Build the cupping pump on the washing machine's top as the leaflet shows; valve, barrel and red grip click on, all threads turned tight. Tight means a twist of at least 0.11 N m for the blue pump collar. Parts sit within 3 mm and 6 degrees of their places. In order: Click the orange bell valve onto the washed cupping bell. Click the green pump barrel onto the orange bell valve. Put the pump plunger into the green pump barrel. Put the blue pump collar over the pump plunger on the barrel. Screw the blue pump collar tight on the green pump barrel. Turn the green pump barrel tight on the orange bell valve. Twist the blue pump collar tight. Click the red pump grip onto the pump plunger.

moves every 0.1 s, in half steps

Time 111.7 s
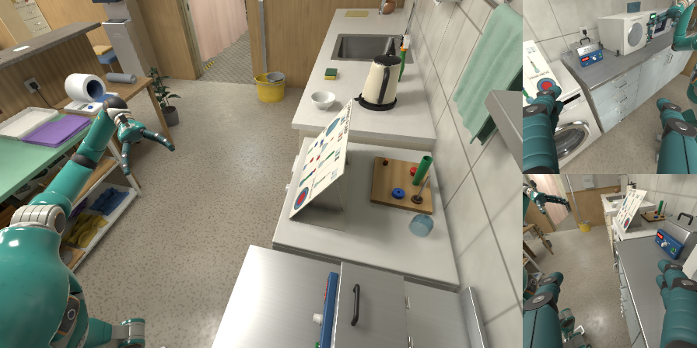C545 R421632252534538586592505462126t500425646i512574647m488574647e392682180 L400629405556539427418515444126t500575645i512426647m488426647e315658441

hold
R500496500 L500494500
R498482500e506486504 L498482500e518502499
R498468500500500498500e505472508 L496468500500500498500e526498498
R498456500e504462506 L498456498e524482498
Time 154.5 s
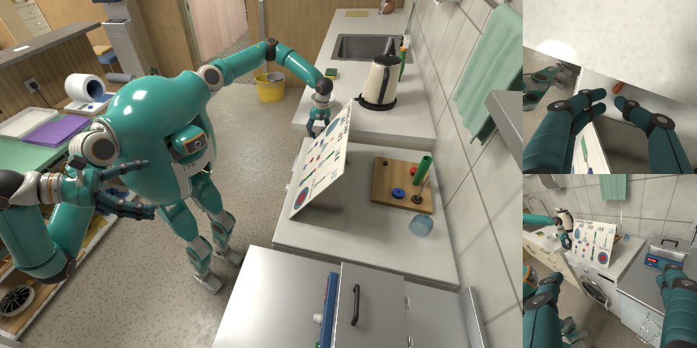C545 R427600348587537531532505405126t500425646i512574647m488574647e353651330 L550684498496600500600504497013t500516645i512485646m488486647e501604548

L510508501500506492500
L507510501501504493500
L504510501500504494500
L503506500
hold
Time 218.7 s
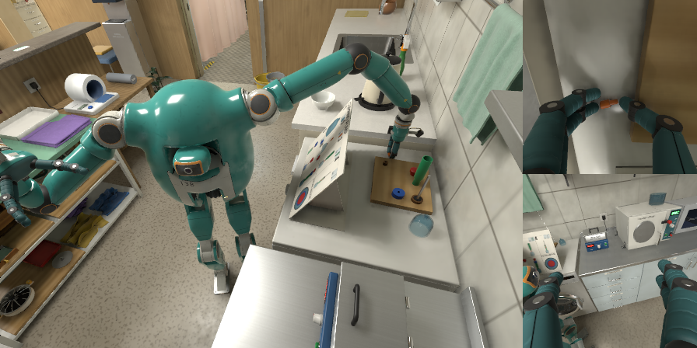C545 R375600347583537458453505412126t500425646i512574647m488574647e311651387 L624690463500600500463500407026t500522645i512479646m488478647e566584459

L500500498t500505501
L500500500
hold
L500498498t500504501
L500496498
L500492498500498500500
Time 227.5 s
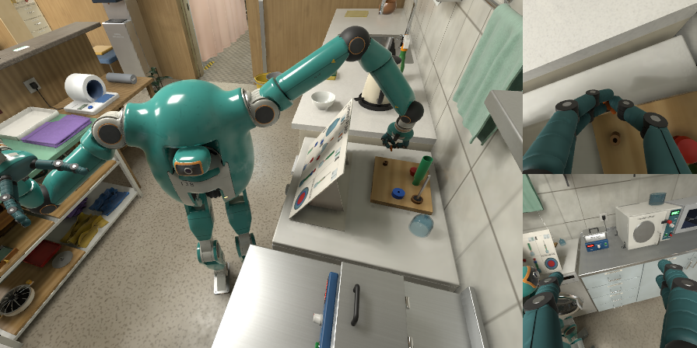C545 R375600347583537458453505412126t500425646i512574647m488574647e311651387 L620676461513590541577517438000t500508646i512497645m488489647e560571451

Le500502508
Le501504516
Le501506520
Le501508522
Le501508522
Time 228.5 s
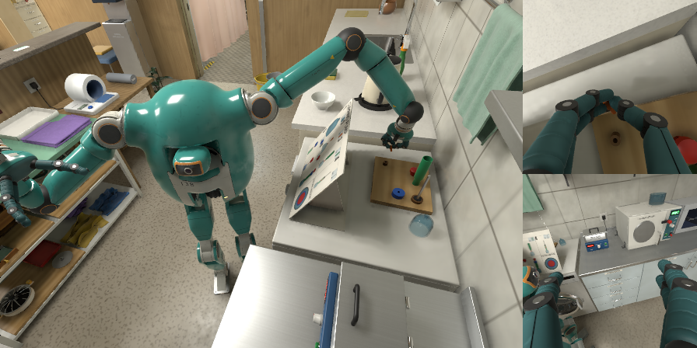C545 R375600347583537458453505412126t500425646i512574647m488574647e311651387 L620676461513590541577517438000t500508646i512497645m488489647e561574461

Le499512522
L500500502e499514520
Le499514520
Le501514522
Le501516520
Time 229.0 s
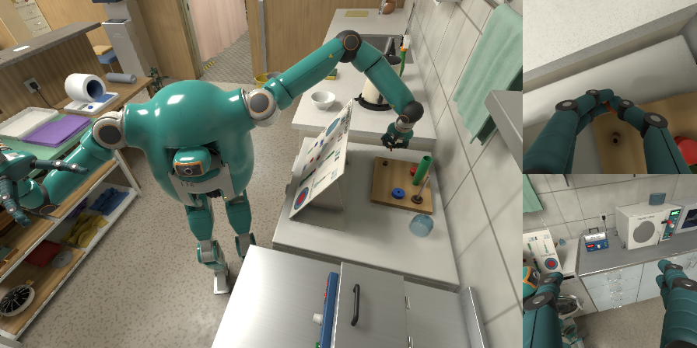C545 R375600347583537458453505412126t500425646i512574647m488574647e311651387 L620676461513590541577517438000t500508646i512497645m488489647e560578467

Le501518522
L498502500e501516518
Le500510510
hold
hold
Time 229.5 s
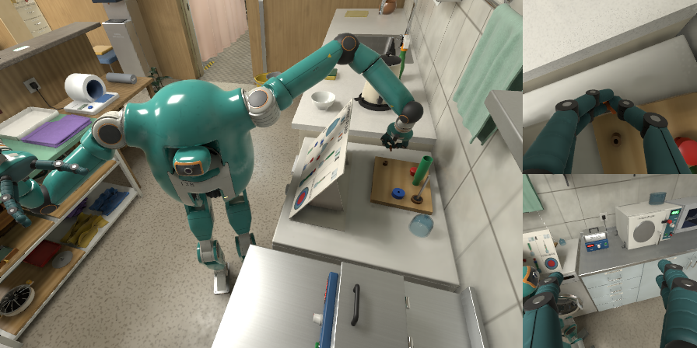C545 R375601347583537458453505412126t500425646i512574647m488574647e311651387 L620676461513590541577517438000t500508646i512497645m488489647e560581470

L500500500500500500500
L500500500
hold
L498500496504500500500
L496498494508502498500
L494498488514506495500
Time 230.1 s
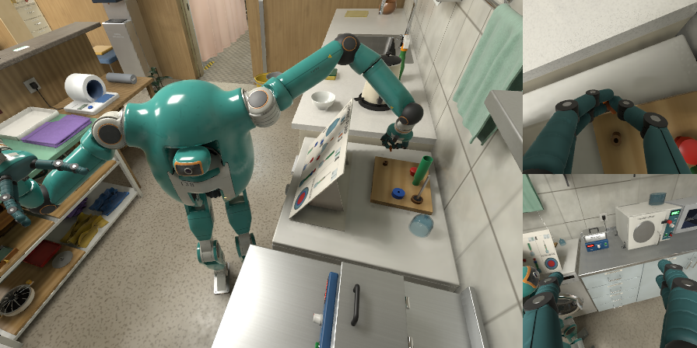C545 R375600347583537458453505412126t500425646i512574647m488574647e311651387 L619676460514589543577518438000t500508646i512497645m488489647e560581469

L491498484522508495500
L489498478526508495500
L489500478528508493500
L487500478530510491500
L487502478530510493500
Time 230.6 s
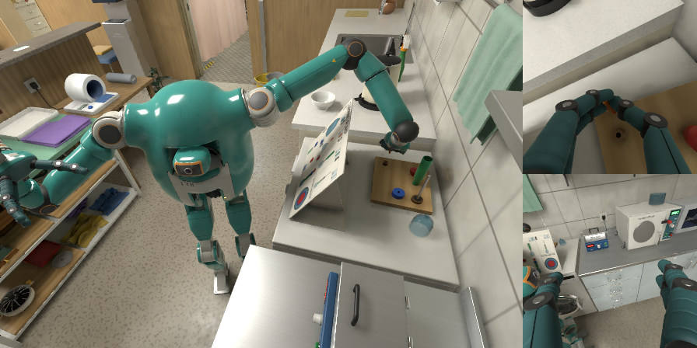C545 R375600347583537458453505412126t500425646i512574647m488574647e311651387 L616675455524575562573529437000t500508646i512497645m488489647e564582461

L487504476530510493500
L487504476530512491500
L487506478530512491500
L485508479530510493500
L487508478530508493500
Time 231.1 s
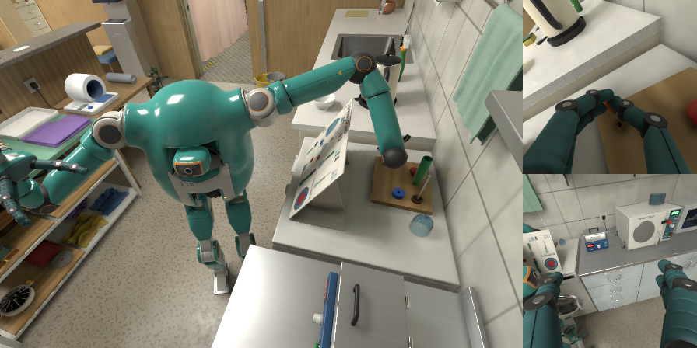C545 R375600347583537458453505412126t500425646i512574647m488574647e311651387 L613676450536553577569541440000t500508646i512497645m488489647e569589449

L489508480530506491500
L491510484530502489500
L493510486530500487500
L496510488526500487500
L496510492522500489500
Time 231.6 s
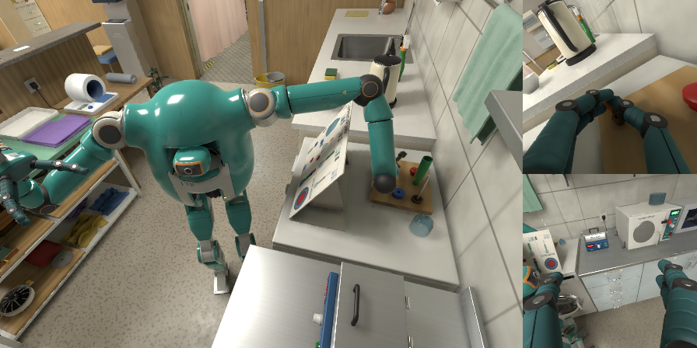C545 R375600347583537458453505412126t500425646i512574647m488574647e311651387 L611678446542526587572549450000t500508646i512497645m488489647e572601435

L498506496516500493500e499522466
L498504498508500496500
hold
hold
L500500500500500500500
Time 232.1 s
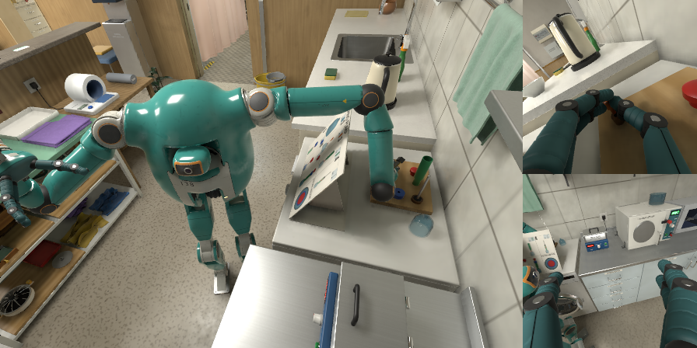C545 R375600347583537458453505412126t500425646i512574647m488574647e311651387 L611679445543517589574550454000t500508646i512497645m488489647e572604430

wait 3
L500502500
hold
L500504500
hold
L500504498
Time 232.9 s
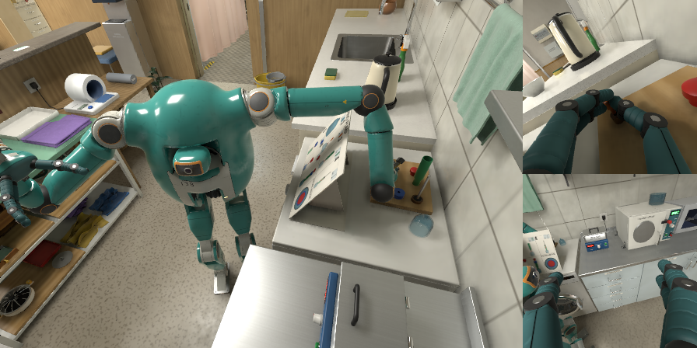C545 R375600347583537458453505412126t500425646i512574647m488574647e311651387 L611679445543518589574550454000t500508646i512497645m488489647e572605429

hold
L500504500
hold
L500502500
L500502500
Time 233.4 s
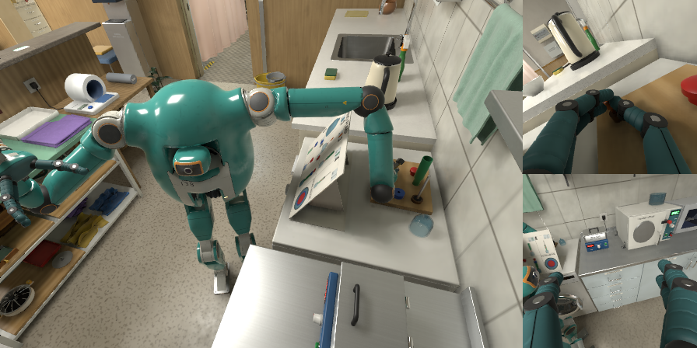C545 R375600347583537458453505412126t500425646i512574647m488574647e311651387 L611680445543518589574550454000t500508646i512497645m488489647e572605429

L500502500
hold
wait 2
L502502500
hold
L500502500
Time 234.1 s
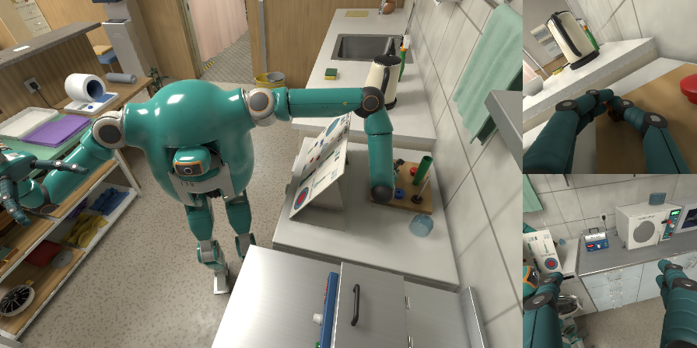C545 R375600347583537458453505412126t500425646i512574647m488574647e311651387 L611681445543518589574550454000t500508646i512497645m488489647e572606428

L500502500t500494497m500512495
hold
L500502500
hold
hold
Lm500511496
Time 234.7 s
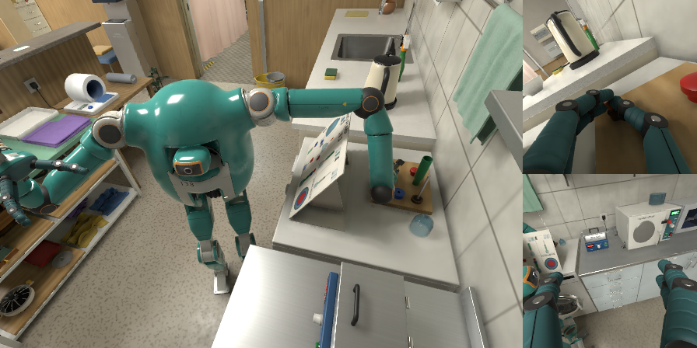C545 R375600347583537458453505412126t500425646i512574647m488574647e311651387 L611681445543518589574550454000t500508646i512497645m488489647e572606428

Lt500497499m500505498
Lt500501500i500499500m500499500
Lt500502500i500498500m500498500
Lt500503500i500496500m500497500
Lt500504500i500495501m500497500
